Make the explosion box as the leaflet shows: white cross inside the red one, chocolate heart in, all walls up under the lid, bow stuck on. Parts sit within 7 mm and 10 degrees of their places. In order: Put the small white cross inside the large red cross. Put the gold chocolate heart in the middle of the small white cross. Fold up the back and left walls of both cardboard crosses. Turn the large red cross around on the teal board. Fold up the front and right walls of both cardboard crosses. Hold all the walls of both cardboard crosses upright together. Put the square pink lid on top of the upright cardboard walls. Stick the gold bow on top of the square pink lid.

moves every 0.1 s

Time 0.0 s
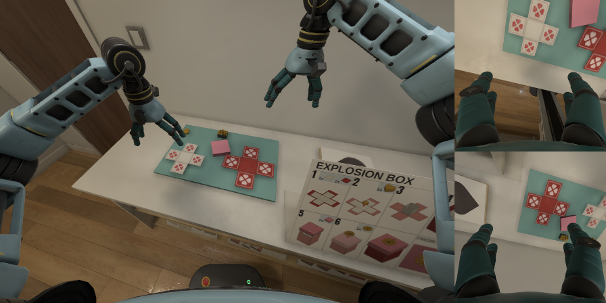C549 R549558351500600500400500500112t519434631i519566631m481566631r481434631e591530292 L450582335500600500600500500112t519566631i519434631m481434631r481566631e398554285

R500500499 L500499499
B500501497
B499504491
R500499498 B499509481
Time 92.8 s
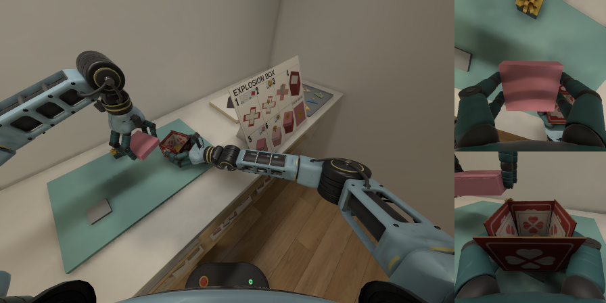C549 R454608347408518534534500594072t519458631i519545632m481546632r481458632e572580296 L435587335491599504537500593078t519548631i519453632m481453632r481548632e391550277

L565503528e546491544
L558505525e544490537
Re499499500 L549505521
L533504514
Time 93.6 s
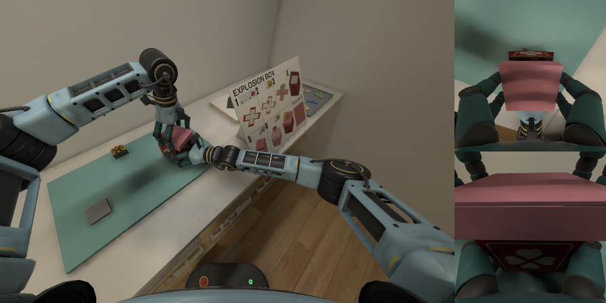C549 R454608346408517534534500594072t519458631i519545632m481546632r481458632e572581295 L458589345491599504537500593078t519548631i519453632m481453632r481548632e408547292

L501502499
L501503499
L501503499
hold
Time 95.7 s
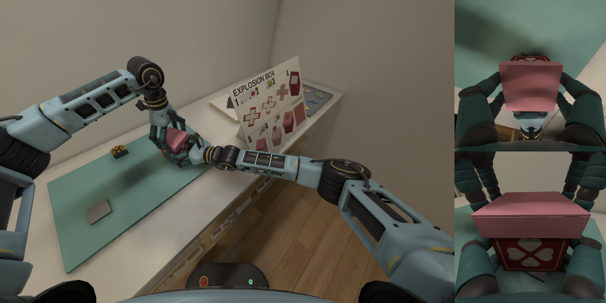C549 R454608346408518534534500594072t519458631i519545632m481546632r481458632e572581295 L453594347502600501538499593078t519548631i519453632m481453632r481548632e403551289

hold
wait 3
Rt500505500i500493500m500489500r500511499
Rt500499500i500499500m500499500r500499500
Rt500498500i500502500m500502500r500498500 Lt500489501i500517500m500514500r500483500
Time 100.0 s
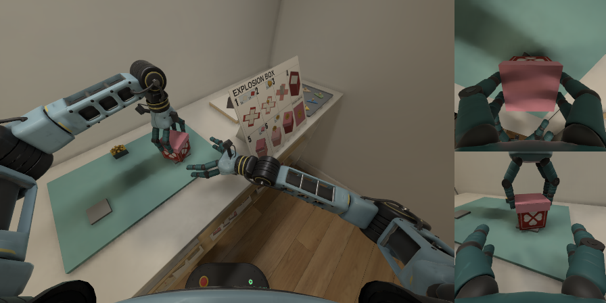C549 R482602333413522543544500590112t519430629i519571629m481570629r481430628e598594274 L453596347500600500524500597078t519548632i519453632m481453632r481548632e404552289

L500500499500476500500
R500500499 L501500499500476500500
L501500499500476500500
L501500499500477500500
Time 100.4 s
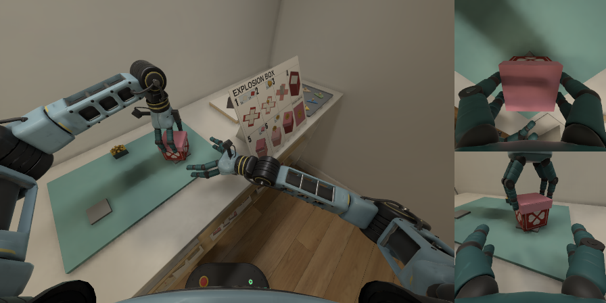C549 R482602333413522543544500590112t519430629i519571629m481570629r481430628e598594274 L453596347500600500498500600078t519548632i519453632m481453632r481548632e404552289

L500500499500477500500
L500500498500477500500
L500500498500476500500
L500500498500476500500
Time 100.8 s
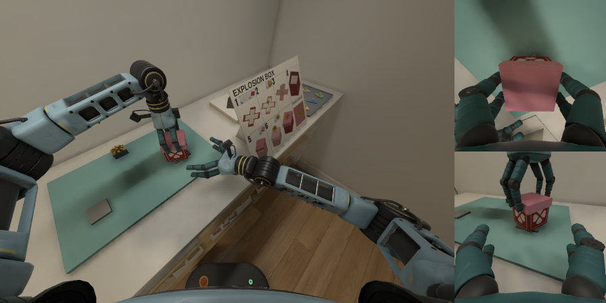C549 R482602333413522543544500590112t519430629i519571629m481570629r481430628e598594274 L453596347500600500473500596078t519548632i519453632m481453632r481548632e404552289

L500500499500476500500
L500500499500476500500
L500500499500477500500
L501500499500477500500
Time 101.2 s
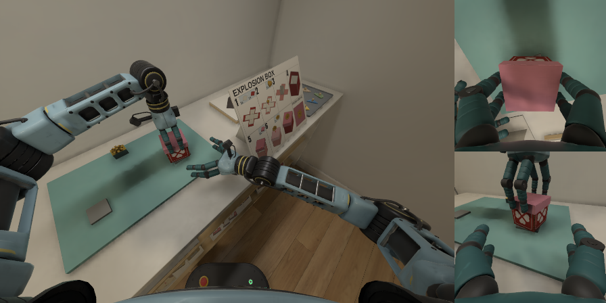C549 R482602333413522543544500590112t519430629i519571629m481570629r481430628e598594274 L453596347500600500450500586078t519548632i519453632m481453632r481548632e404552289

L501500499500477500500
L501500499500478500500
L500500499500483500500
hold
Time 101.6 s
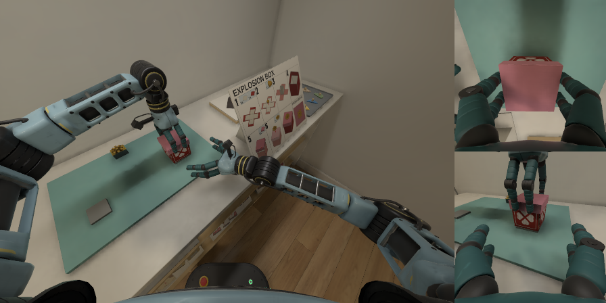C549 R482602333413522543544500590112t519430629i519571629m481570629r481430628e598594274 L453596347500600500432500573078t519548632i519453632m481453632r481548632e404552289

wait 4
Lt500495500i500509500m500507500r500492500
Lt500501500i500501500m500499500r500499500
Lt500502500i500498500m500498500r500502500
Lt500504500i500496500m500496500r500504500
Lt500511500i500489500m500489500r500511500
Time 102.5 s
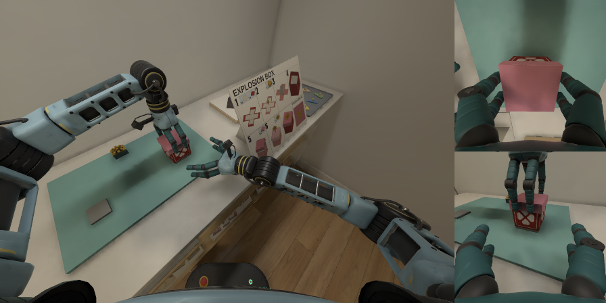C549 R482602333413522543544500590112t519430629i519571629m481570629r481430628e598594274 L453596347500600500430500572083t519550632i519451632m481450632r481550632e404552289

Lt500511500i500487500m500488500r500512500
Li500491500m500491500r500509500
R500499499 Li500496499m500496499
L499492499
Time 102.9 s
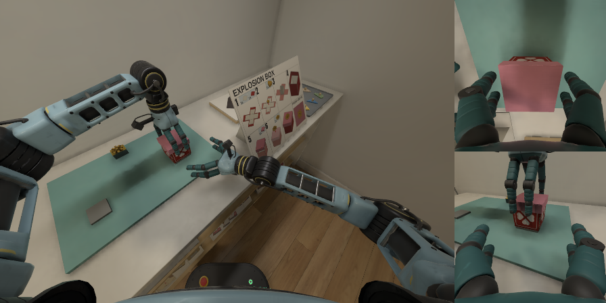C549 R482602333413523543544500590112t519430629i519571629m481570629r481430628e598594274 L453596347500600500430500572105t519561631i519440632m481439632r481561632e404552289

L497478499
L486472499
L468476499
L450486499t500499500i500504501m500504501r500498500
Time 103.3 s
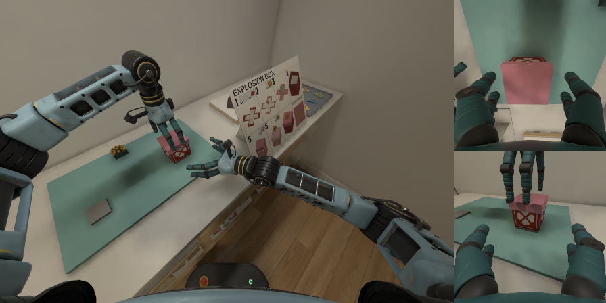C549 R482602333413522543544500590112t519430629i519571629m481570629r481430628e598594274 L449590347500600501430500572105t519561631i519439631m481439631r481561632e402550288

L439494499t500494501i500511502m500511502r500491502
L434500499t500496499i500505500m500505500r500497499
L434502499t500497499i500503499m500503499r500497499
L434504499t500491499i500502499m500502499r500492499
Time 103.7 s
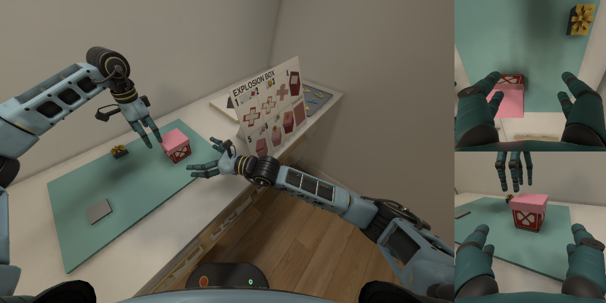C549 R482602333413523543544500590112t519430629i519571629m481570629r481430628e598594274 L430589347501600500430500572094t519556631i519446632m481446632r481556632e394550281

L434505498t500495500i500503499m500504499r500491499e482499479
L433505498t500488500i500512500m500512500r500489500e484498480
L433505498t500499500i500502500m500502500r500499500
L440510499t500494501i500508501m500507501r500494501
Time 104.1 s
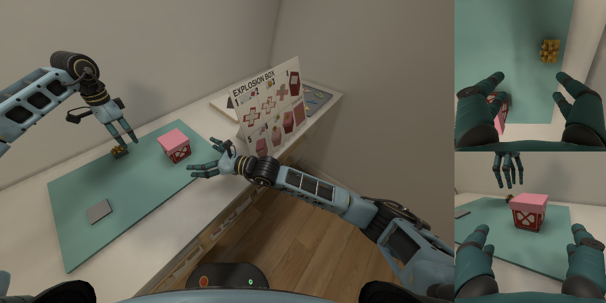C549 R482602333413523543544500590112t519430629i519571629m481570629r481430628e598594274 L409591347501600500430501572077t519547631i519453631m481453631r481547631e389550274

L451518499t500495500i500504500m500504500r500496500
L466520499t500496500r500496500
L481514499t500497499i500503499m500504499r500497499
Lt500496500i500504500m500504500r500496500
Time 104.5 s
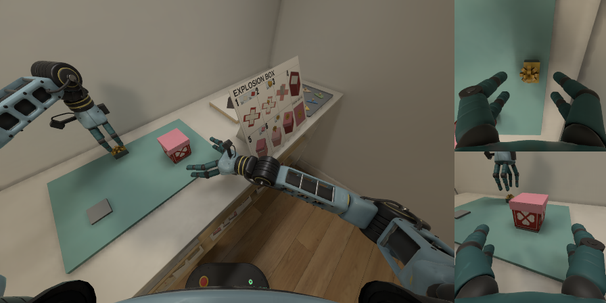C549 R482602333413523543544500590112t519430629i519571629m481570629r481430628e598594274 L397596347501600500430501572070t519543631i519457631m481456631r481544631e387551271

Li500504500m500504500r500496500
Lt500495500i500507500m500507500r500493500
L501500499t500499500i500502500m500502500r500498500
Lt500495500i500507500m500507500r500493500
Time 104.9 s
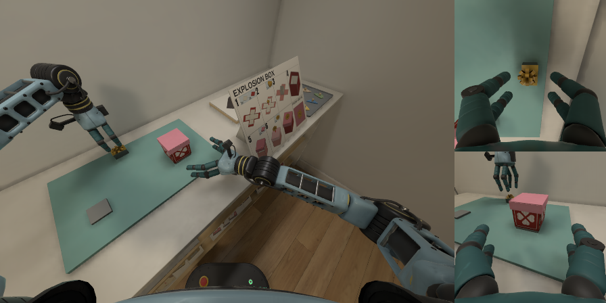C549 R482602333413523543544500590112t519430629i519571629m481570629r481430628e598594274 L395597347500600500430500572060t519538631i519462631m481462631r481538631e387552271

L502506498t500495500i500505500r500495500
L504518496500501501500i500505500
L505526496t500499500i500501500m500501500r500499500
L504525496t500496499i500507499m500507499r500493499
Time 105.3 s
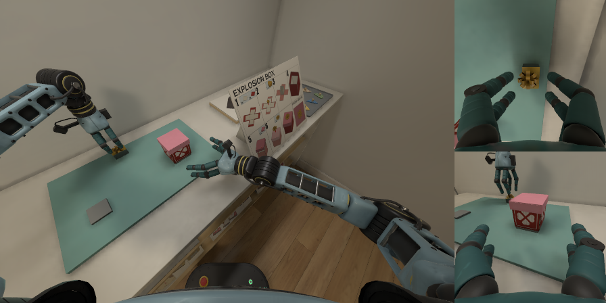C549 R482602333413523543544500590112t519430629i519571629m481570629r481430628e598594274 L396601346500600500431500572051t519534631i519467631m481467631r481534631e386553270

L503518498t500497500i500502500m500502500r500497500
Lt500496499i500505499m500505499r500495499
Lt500499500i500499500m500499500r500501500
Lr500501500
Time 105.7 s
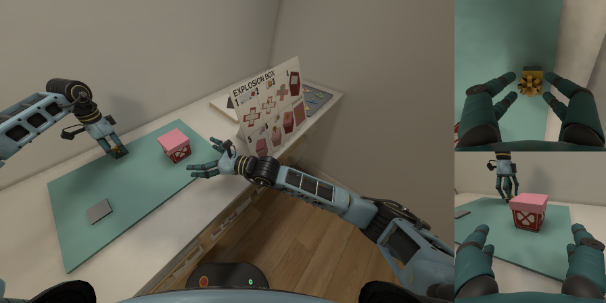C549 R482602333413523543544500590112t519430629i519571629m481570629r481430628e598594274 L396606346500600500431500572044t519530630i519470631m481470631r481530631e386554270

hold
Lt500489500i500511500m500511500r500488500
Lr500488500
Lt500489500i500512500m500511500r500488500
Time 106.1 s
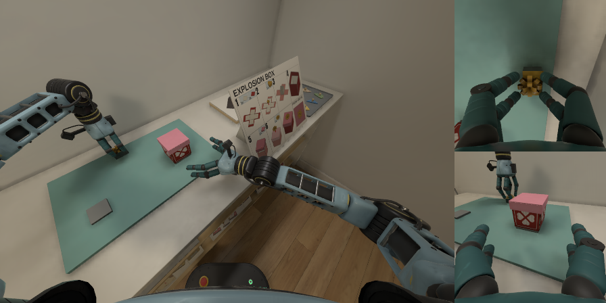C549 R482602333413523543544500590112t519430629i519571629m481570629r481430628e598594274 L396606346500600500431500572027t519521631i519478631m481478631r481522631e386554270

Lt500489500i500512500m500511500r500488500
Lt500497500i500503500m500501500r500497500
Lt500500499i500503498m500505498r500494498
Li500502498r500495497
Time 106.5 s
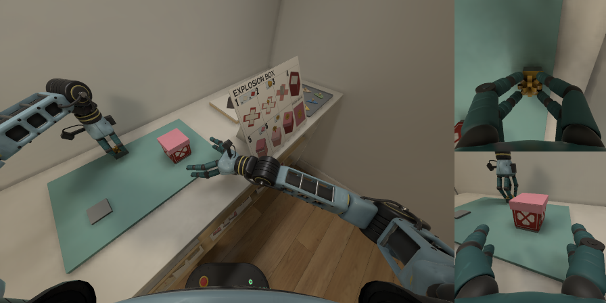C549 R482602333413523543544500590112t519430629i519571629m481570629r481430628e598594274 L396606346500600500431500572019t519517630i519482631m481479631r481519632e386554270

hold
hold
hold
L501494499
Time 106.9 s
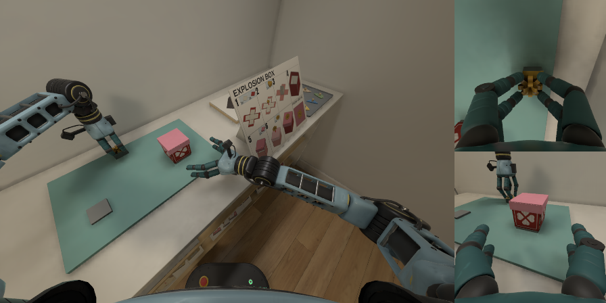C549 R482602333413523543544500590112t519430629i519571629m481570629r481430628e598594274 L396606346500600500431500572019t519518630i519483630m481480631r481520631e386554270

L501488499
L501477499
L501470499
L501474499
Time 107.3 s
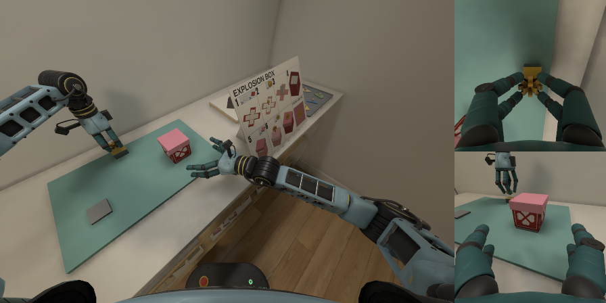C549 R482602333413523543544500590112t519430629i519571629m481570629r481430628e598594274 L396599346500600500431499572019t519518630i519483630m481480631r481520631e386553270

hold
hold
hold
hold
L521493499
